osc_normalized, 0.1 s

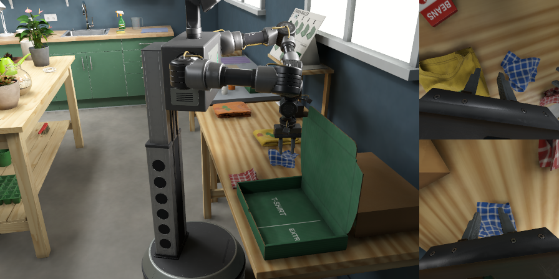R 463 -78 903, 1 3 -100, -98 -18 -2, 39. L 481 148 917, 8 -21 -97, -16 -97 19, 38. Base. Camera 459 -1657 1658, -19 89 -41, 98 20 -2

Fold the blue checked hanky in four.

[0.009, 0.001, -0.001, 0.024, -0.007, -0.111, 0.30, 0.013, -0.037, -0.012, 0.008, -0.028, -0.099, 0.32, 0.000, 0.000, 0.000]
